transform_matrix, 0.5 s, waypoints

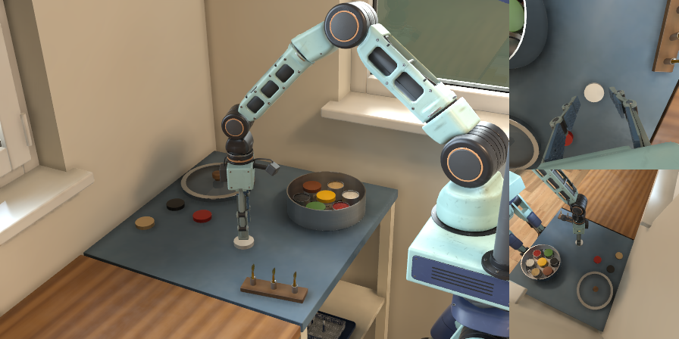R 563 43 62, 0 0 -100, -48 87 0, 68. Base. Camera -254 1245 990, 48 -74 -47, -85 -52 -5
matrix: -0.875 -0.484 0.004 0.563 -0.484 0.875 0.002 0.043 -0.005 0.000 -1.000 0.062; gripper: 0.068
base: 0.000 0.000 0.000

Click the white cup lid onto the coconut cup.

matrix: -0.875 -0.484 0.004 0.565 -0.484 0.875 0.002 0.043 -0.005 0.000 -1.000 0.023
